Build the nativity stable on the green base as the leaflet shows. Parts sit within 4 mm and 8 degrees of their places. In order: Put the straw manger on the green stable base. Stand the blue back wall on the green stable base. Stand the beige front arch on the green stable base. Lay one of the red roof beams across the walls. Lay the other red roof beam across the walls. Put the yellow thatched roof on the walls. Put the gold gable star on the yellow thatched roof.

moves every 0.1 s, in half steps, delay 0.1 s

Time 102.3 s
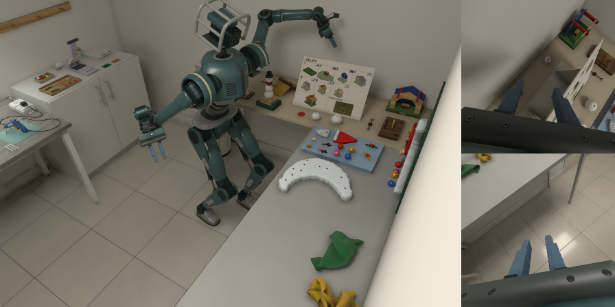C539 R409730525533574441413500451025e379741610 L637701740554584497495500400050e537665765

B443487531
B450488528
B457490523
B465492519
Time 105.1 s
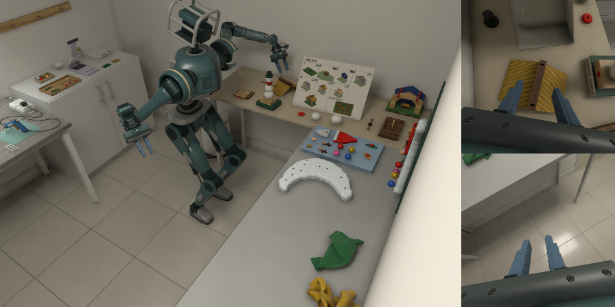C539 R395730534541574447420500439025e354741614 L573755765531584455418500443050e483690796

hold
hold
L498498501
hold
hold
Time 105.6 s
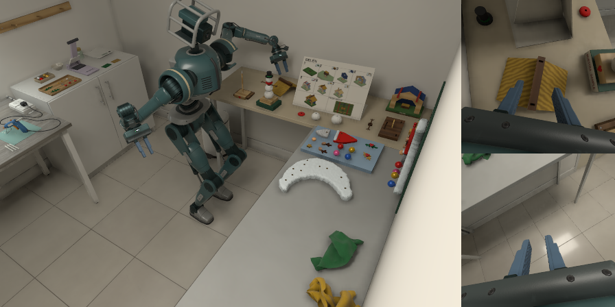C539 R395730534541574447420500439025e354741614 L572757765529584454416500445050e484691796

L506510491502500499492
L511520484
L515532479
L513540480500498500500
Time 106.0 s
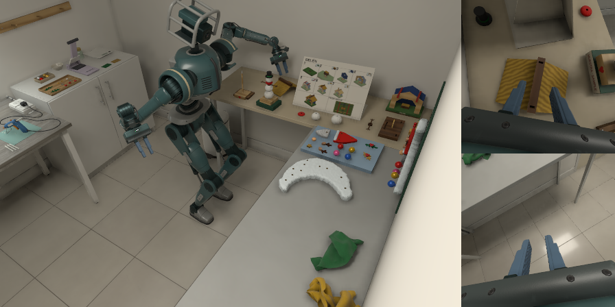C539 R395730534541574447420500439025e354741614 L573759764530584455416500445042e485691796

L510542486
L505540492
L502536499
L500530500500500500460
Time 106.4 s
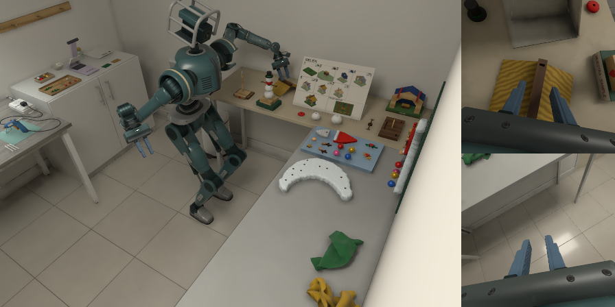C539 R395730534541574447420500439025e354741614 L575767760530584455417500445042e490692796

L500518500500500500460
L500506500500500500461
hold
hold
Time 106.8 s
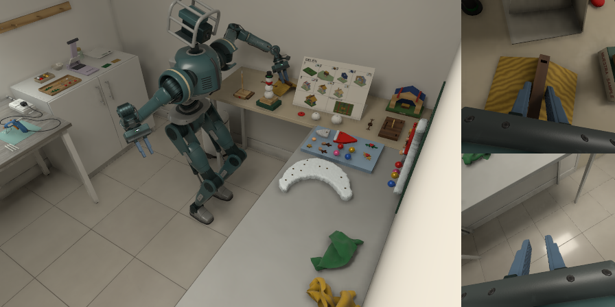C539 R395730534541574447420500439025e354741614 L575771760530584455417500445021e491693796

hold
L500496500
L500482500
L500466500
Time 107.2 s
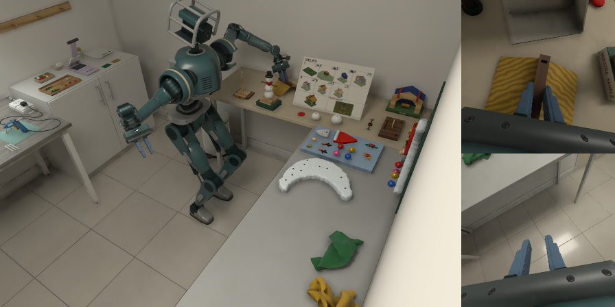C539 R395730534541574447420500439025e354741614 L576771760530584455417500445017e491693796

L500452500500498500500e482494502
L500440500500496500500e478496502
L500420500499492498500
L503404501499486498500
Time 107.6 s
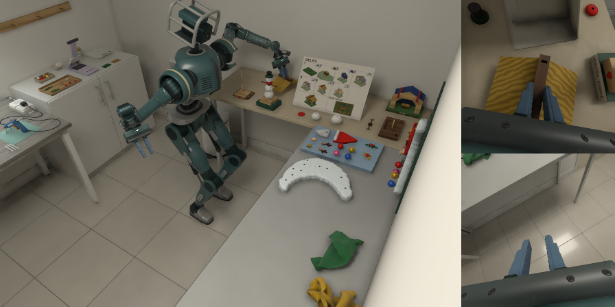C539 R395730534541574446420500439025e354741614 L575762760530584456417500444017e488691796

L503394501500482500500
L507390500500478500500
L510388501500472500500e482474497
L512390500497468499500e488474496
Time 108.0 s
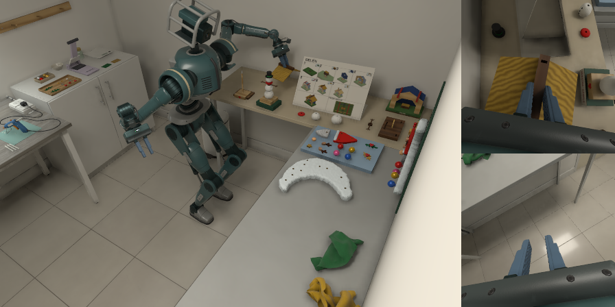C539 R395730534541574446420500439025e354741614 L576741761536584460425501434017e483686796

L516390499497460499500e494468494
L519392497500454500500e502460492
L522390498500448500500e508458490
L521392499499448498500
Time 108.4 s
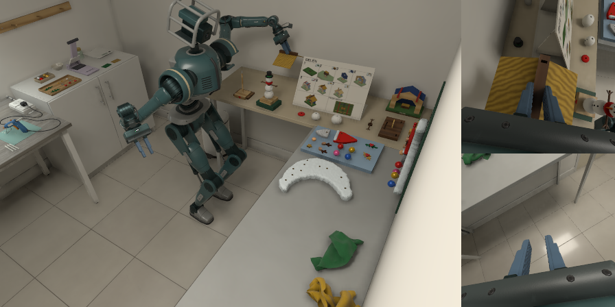C539 R395730534541574446420500439025e354741614 L579718761545584471446500416017e481679795

L521396499499448498500
L518404498499452498500
L515426498499464498500
L512448500499476498500
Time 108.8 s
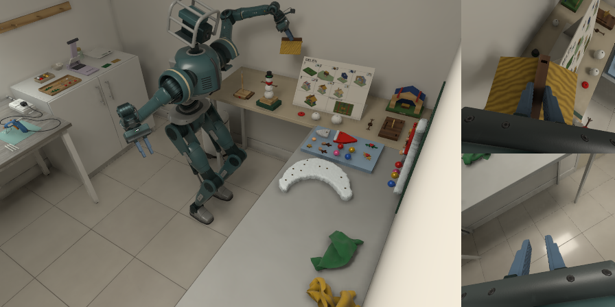C539 R395730534541574446420500439025e354741614 L583697761553584490480500402017e485669791

L506474501500488500500
hold
hold
hold
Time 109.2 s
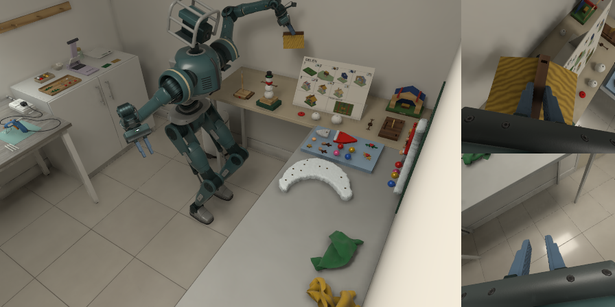C539 R395730534541574447420500439025e354741614 L584690761554584495491500400017e488665789

B502501499
B509502495
L502500499 B518504489
B527506482
